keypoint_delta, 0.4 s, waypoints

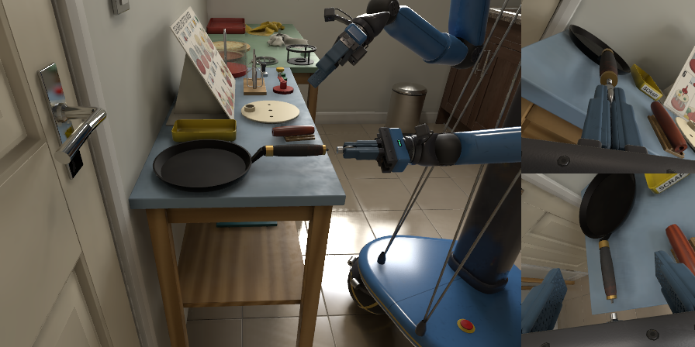R 140 235 846, -69 57 -44, -4 58 82, 94. L 205 375 729, -100 0 -4, -4 -44 90, 6. Base. Camera 418, 1 52 86, 100 -1 0

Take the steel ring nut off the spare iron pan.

L500499500500512497500489503 B500500500
